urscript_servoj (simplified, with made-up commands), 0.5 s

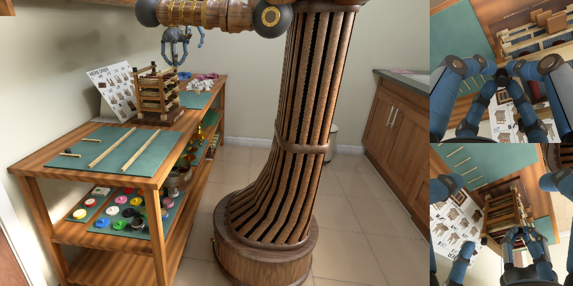R joints 88 86 -67 119 105 -99 -72, 517 -458 1178, 12 23 -97, -28 94 19, 140, tips 0 -80 179, 79 0 179, 0 79 179, -79 0 179. L joints -8 92 -84 84 91 -96 22, 547 -280 1088, 0 0 -100, -34 94 0, 26, tips 0 23 178, 22 0 178, -1 -23 178, -23 0 178. Torso joints 334. Base. Camera 165 1143 1302, 10 -89 -44, -99 -11 0
right: servoj([1.5339, 1.4960, -1.1702, 2.0855, 1.8374, -1.7274, -1.2490])
right: rq_move(73)
right: set_thumb([0.000, -0.080, 0.179])
right: set_index([0.079, 0.000, 0.179])
right: set_middle([0.000, 0.079, 0.179])
right: set_ring([-0.079, 0.000, 0.179])
left: servoj([-0.1451, 1.6044, -1.4737, 1.4633, 1.5869, -1.6717, 0.3865])
left: rq_move(221)
left: set_thumb([0.000, 0.023, 0.178])
left: set_index([0.022, 0.000, 0.178])
left: set_middle([-0.001, -0.023, 0.178])
left: set_ring([-0.023, 0.000, 0.178])
set_torso([0.334])
set_base([0.000, 0.000, 0.0000])

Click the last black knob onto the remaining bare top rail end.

right: servoj([1.5320, 1.4990, -1.1677, 2.0851, 1.8403, -1.7283, -1.2464])
right: rq_move(72)
right: set_middle([0.000, 0.080, 0.179])
left: servoj([-0.0756, 1.6445, -1.4429, 1.5319, 1.6329, -1.7012, 0.3920])
left: rq_move(217)
left: set_thumb([0.000, 0.024, 0.178])
left: set_index([0.024, 0.000, 0.179])
left: set_middle([0.000, -0.024, 0.178])
set_torso([0.333])
set_base([0.000, 0.000, -0.0001])
